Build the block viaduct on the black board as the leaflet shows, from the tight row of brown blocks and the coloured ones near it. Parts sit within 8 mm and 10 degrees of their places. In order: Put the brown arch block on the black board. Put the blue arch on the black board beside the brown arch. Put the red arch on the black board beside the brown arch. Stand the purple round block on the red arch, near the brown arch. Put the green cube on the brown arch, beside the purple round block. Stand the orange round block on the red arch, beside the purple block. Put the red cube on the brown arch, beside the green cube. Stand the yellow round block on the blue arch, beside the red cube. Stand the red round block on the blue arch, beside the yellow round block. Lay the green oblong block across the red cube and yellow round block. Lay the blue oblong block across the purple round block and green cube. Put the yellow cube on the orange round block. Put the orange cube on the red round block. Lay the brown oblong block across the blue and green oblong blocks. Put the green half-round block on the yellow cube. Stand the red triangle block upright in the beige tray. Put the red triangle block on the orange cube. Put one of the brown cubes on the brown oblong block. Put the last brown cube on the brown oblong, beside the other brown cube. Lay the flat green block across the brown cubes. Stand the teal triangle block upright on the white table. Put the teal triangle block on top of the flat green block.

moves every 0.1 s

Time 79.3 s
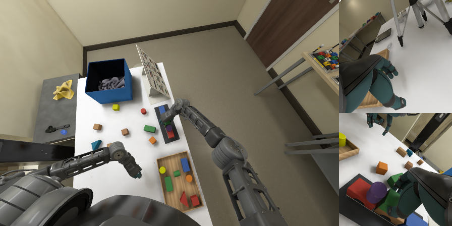C568 R490700316499600499406499467038t515519624i523572625m506572626r490543556e551615258 L440697240500600500446500584060t515491624i524416626m506416625r490460566e358609231 E517569

Rt500498500i500502500m500502500
Rt500496500i500504500m500504500
Rt499493500i500509500m500510500r500499502
Ri500508500r500498506
Rt500497500m500506500r500497507
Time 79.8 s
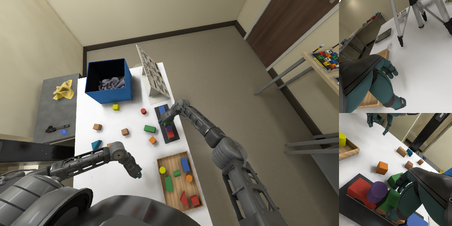C568 R490701316499600499406499467055t515511624i524581626m506581626r490541560e551615258 L440697240500600500446500584060t515491624i524416626m506416625r490460566e358609231 E517569

Rm500501500r500498506
R501494499t500501500r500499504
R502484496r500500503
R506481487500498500500
R512487472500494500500
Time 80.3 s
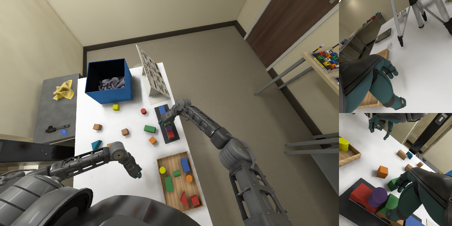C568 R491695313499600499406499466055t515512624i523582626m506582626r490540566e559615257 L440697241500600500446500584060t515491624i524416626m506416625r490460566e358609231 E517569

R517496460500491500500
R519502454500490500500
R519504453499489500500
R519505453499489500500
R518505453500490500500
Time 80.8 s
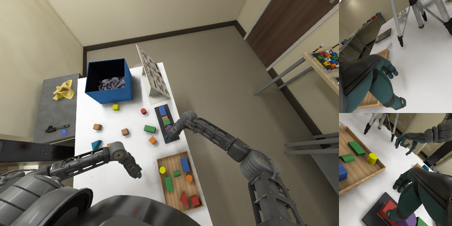C568 R501696289499600500414499449055t515512624i523582626m506582626r490540566e579617246 L440697240500600500446500584060t515491624i524416626m506416625r490460566e358609231 E517569

R519505452500490500500
R519505452499490500500
R519505453499490500500
R519505453500490499500
R519504453500490499500
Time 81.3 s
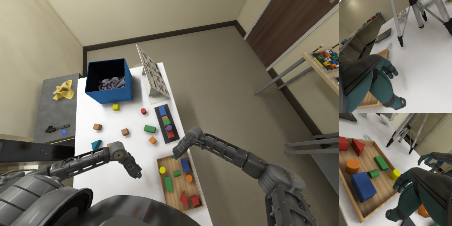C568 R512698260500600500427500432055t515512624i523582626m506582626r490540566e593616233 L440697240500600500446500584060t515491624i524416626m506416625r490460566e358609231 E517569

R519505452499489500500
R519505452499489500500
R519505453500490500500
R519504453500490500500
R518505455499490500500
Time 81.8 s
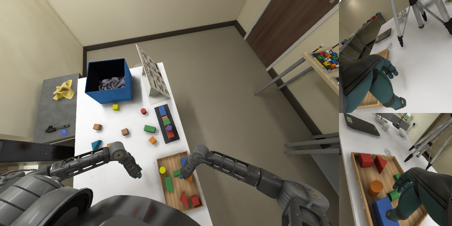C568 R522700233499600500441500419055t515512624i523582626m506582626r490540566e604614221 L440697240500600500446500584060t515491624i524416626m506416625r490460566e358609231 E517569

R516505460499490500500
R512507470500493499500
R507510481500497499500
R504509490500499500500
R502505496
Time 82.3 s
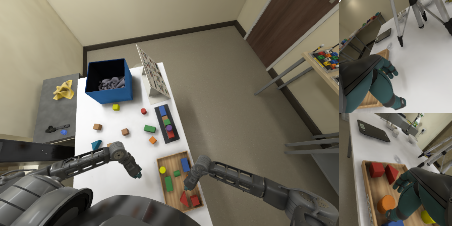C568 R527704221500600500449500414055t515512624i523582626m506582626r490540566e607613214 L440697240500600500446500584060t515491624i524416626m506416625r490460566e358609231 E517569

hold
hold
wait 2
R499506501
R499512501499500500500
R499516500
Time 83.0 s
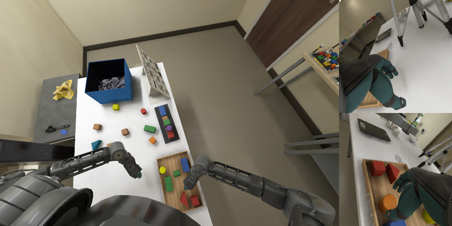C568 R526707221500600499449499414055t515512624i523582626m506582626r490540566e606614214 L440697240500600500446500584060t515491624i524416626m506416625r490460566e358609231 E517569

R500517500500501500500
R499516500500501500500
R499513500
R500507500
hold
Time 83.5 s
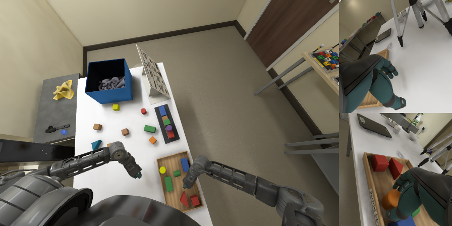C568 R526715221500600499448499415055t515512624i523582626m506582626r490540566e603617214 L439697240500600500446500584060t515491624i524416626m506416625r490460566e358609231 E517569

hold
R500500500
Rt500506500i500494500m500494500
Rt500512500i500488500m500488500
Rt500508500i500492500m500492500
Rt501511498i500495499m500494498r500500499
